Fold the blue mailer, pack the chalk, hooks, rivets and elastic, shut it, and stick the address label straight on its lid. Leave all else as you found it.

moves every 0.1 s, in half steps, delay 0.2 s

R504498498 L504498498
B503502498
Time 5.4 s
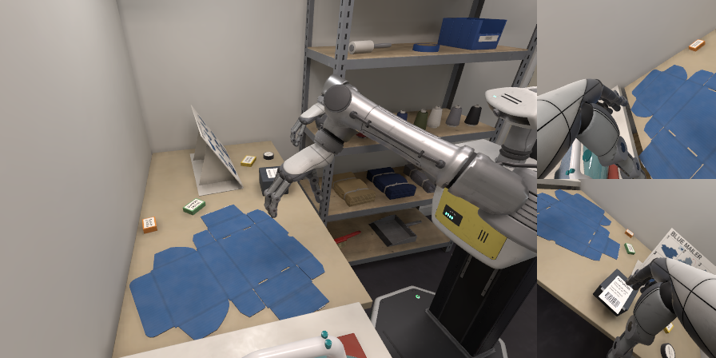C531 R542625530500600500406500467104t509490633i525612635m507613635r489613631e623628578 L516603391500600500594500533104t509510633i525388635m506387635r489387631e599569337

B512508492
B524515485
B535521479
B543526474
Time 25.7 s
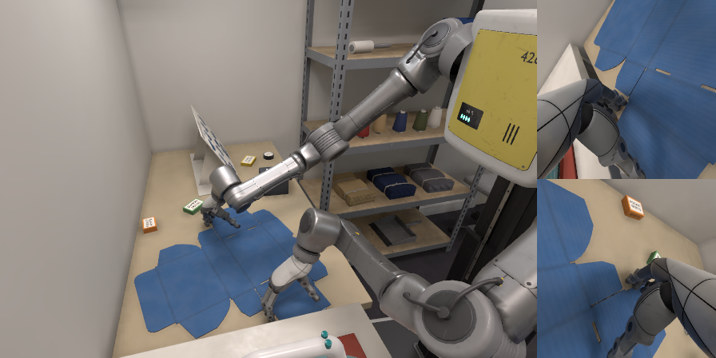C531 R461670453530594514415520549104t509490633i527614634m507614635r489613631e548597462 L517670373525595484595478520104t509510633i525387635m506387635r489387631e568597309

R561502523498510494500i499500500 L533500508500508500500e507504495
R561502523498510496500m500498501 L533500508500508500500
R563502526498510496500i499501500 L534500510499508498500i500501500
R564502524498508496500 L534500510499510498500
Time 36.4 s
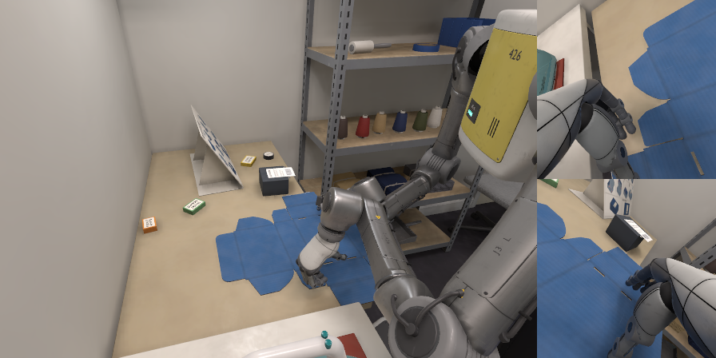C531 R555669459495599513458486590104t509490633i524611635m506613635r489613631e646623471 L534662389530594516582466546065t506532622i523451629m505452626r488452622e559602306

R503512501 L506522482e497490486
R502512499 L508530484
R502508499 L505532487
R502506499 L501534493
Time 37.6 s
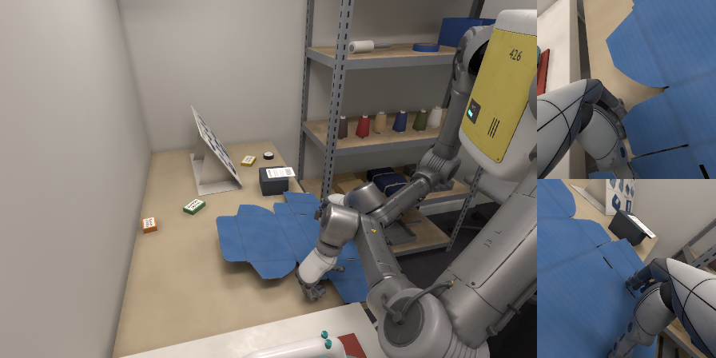C531 R555673459494599512458486590104t509490633i524611635m506613635r489613631e646623471 L533674390530594516582466545064t506532622i523453627m505452626r488452622e555600307

R493496492493478494500
R489496489491472493500
R489494489490472491500e489490537 Li499501500
R490494491490472491500i501501500e486490540
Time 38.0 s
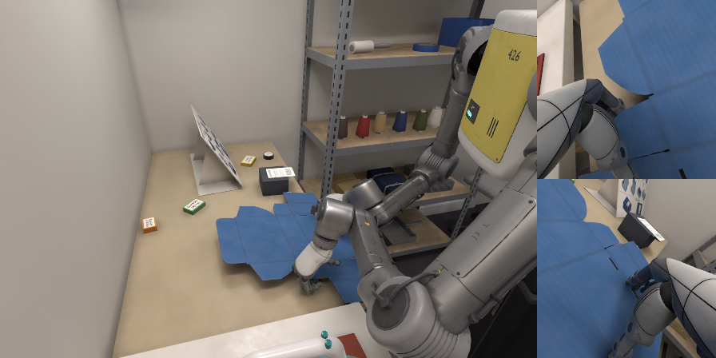C531 R554673458497600508448491585104t509490633i524611635m506613635r489613631e646623474 L532673394530594516582466546064t506532622i523453627m505452626r488452622e552600312

R488496492488470492500i501501500 Li499502499
R487498490488470492500i502501500 Li500502499
R487498488487472490500 Li501502499
R488500487487472490500m502498501 Li501501499
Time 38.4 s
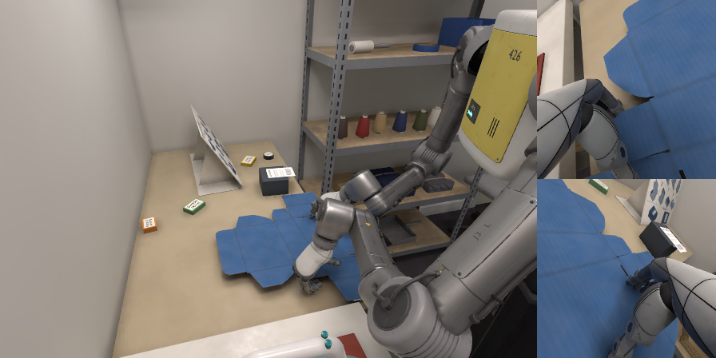C531 R551672456502600501430501572104t509489633i525612635m505614635r489613631e644621482 L532674394530594516582466545064t506532622i522453627m505452626r488452622e552600312

R488500487488472492500 L501496502
R494502492491480493500i499500500m504497501 L498480512501506502500i500500499
Rm504496501 L495460524501512502500i500499500
L491456536497516503500i499499500
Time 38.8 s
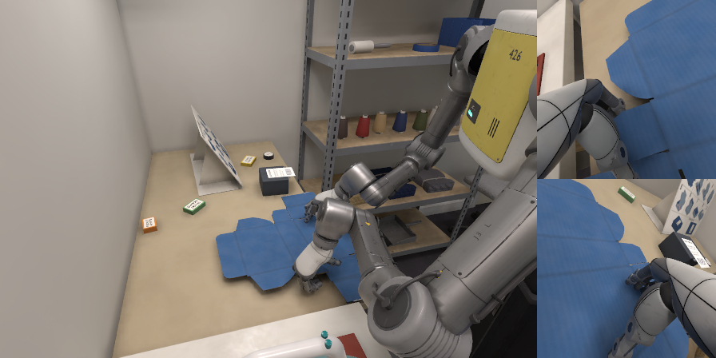C531 R548671454508600495418510556104t509490633i526613635m504615635r489613631e640618488 L532673395530594516582466545063t506532622i523454627m505452626r488452622e552600312

L487464547496520506500i499499501
Rm504496502 L487478553497522510500i499500501e468484550
L487490557497524510500i500502501
L487504557496524512500i500503500
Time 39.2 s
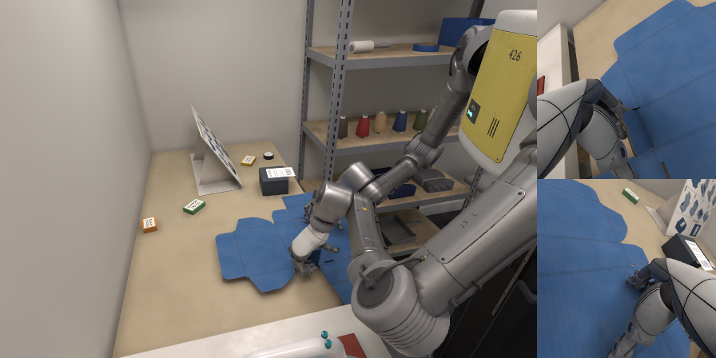C531 R548671453509599495417511555104t509490633i525613635m507614635r489613631e640618489 L529665403529595511589469534064t506532622i522452628m505452626r488452622e548598317

Rm502496501 L487518553498522512500i500504499
L490532543499514509500i500502498
L492534533i501499499
L499490513i502494501e493496516
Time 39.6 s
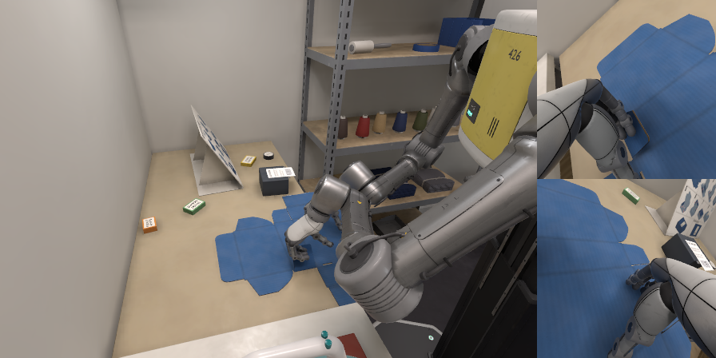C531 R548671453509599495417511555104t509490633i525613635m507613635r489613631e640618489 L526667415522597504596477519062t506532622i522456627m505452626r488452622e543596329

L503432497i503492502e475476491
Rm501497501 L504404488501498502500i502492502e462458481
L505404485i500496502e465458484
L504436490i498503500
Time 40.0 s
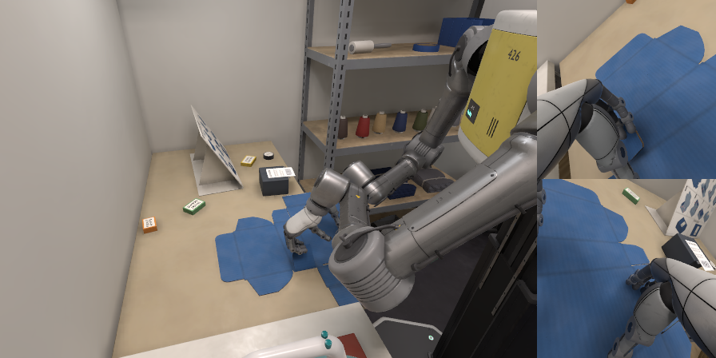C531 R548671454509599494417511555104t509490633i525613635m507613635r489613631e640618489 L526661418521598504596479518065t506532622i524450627m505452626r488452622e542595333

Rm501496501 Li498505499
Rm500496501 L501496497i499505499
L499498498
hold
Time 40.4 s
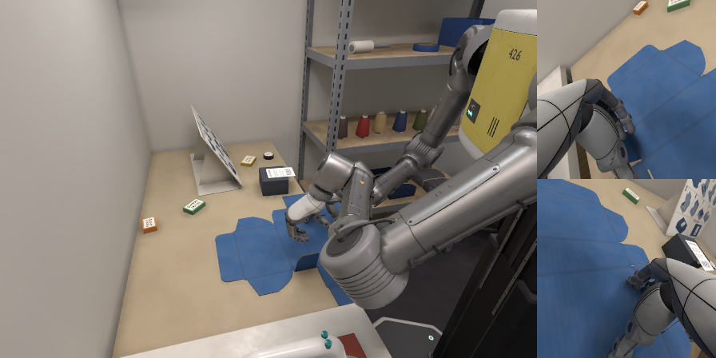C531 R548671453509599494417511555104t509490633i525613635m507613635r489613631e640618489 L526651416520598504596479519065t506532622i523451628m505452626r488452622e537589330

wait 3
L501498497
hold
hold
Re492498507
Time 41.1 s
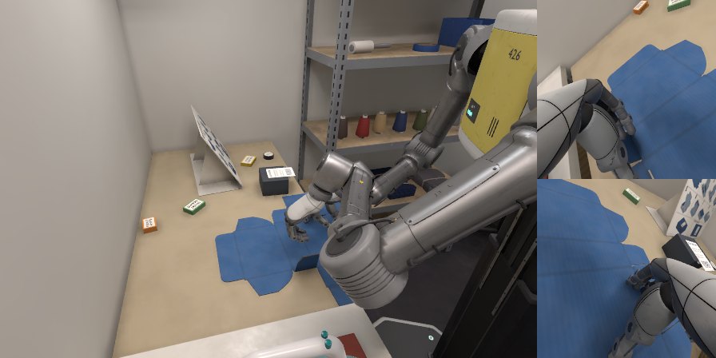C531 R548671453509599494417511554104t509490633i525613635m507613635r489613631e640618489 L526650416520598504596479519064t506532622i523453628m505452626r488452622e537589330

R503506497e471486536
Re449470564
Re437458573
Re431452569
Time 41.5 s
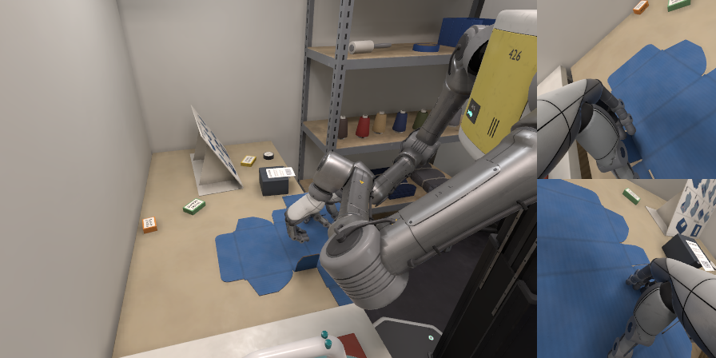C531 R548671453509599495417510555104t509490633i525613635m506613635r489613631e638616493 L526650416520598504596479519064t506532622i523453628m505452626r488452622e537589330

Re426450563
R503504497e424448557
R504504498e435454542
Re463472521
